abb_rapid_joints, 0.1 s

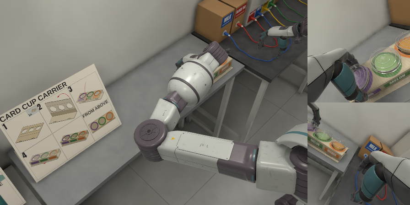R joints 66 80 -35 128 59 -62 39, 638 -359 970, 9 1 -100, 98 16 9, 75, tips 21 10 153, 30 106 155, 6 105 155. L joints 102 35 -74 112 41 -93 77, 749 44 927, 0 1 -100, -99 -13 0, 88, tips 21 -5 153, 30 -116 155, 6 -110 155. Torso joints 399. Base. Camera -16 805 1982, 53 -38 -76, -58 -82 0
T_ROB_R: MoveAbsJ [66.5,79.8,-34.8,128.0,59.4,-62.4,39.4], vmax, fine, tool0;
T_ROB_R: g_MoveTo 74.9;
T_ROB_R: Set_thumb [20.9,10.3,153.5];
T_ROB_R: Set_index [30.0,105.9,154.6];
T_ROB_R: Set_middle [5.8,105.3,154.9];
T_ROB_L: MoveAbsJ [101.8,34.8,-74.2,111.7,40.9,-93.3,76.8], vmax, fine, tool0;
T_ROB_L: g_MoveTo 88.2;
T_ROB_L: Set_thumb [20.8,-4.6,153.2];
T_ROB_L: Set_index [29.9,-116.0,154.7];
T_ROB_L: Set_middle [5.5,-110.5,154.6];
Set_torso [398.8];
Set_base [0.0,0.0,0.0];

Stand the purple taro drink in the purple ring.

T_ROB_R: g_MoveTo 74.8;
T_ROB_R: Set_thumb [20.9,10.4,153.5];
T_ROB_R: Set_index [30.0,106.0,154.6];
T_ROB_R: Set_middle [5.8,104.7,154.7];
T_ROB_L: MoveAbsJ [101.8,34.8,-74.2,111.7,41.0,-93.3,76.8], vmax, fine, tool0;
T_ROB_L: g_MoveTo 108.7;
T_ROB_L: Set_thumb [20.9,7.6,153.2];
T_ROB_L: Set_index [29.9,-125.6,154.7];
T_ROB_L: Set_middle [5.5,-122.8,154.6];
Set_base [0.1,0.0,0.0];
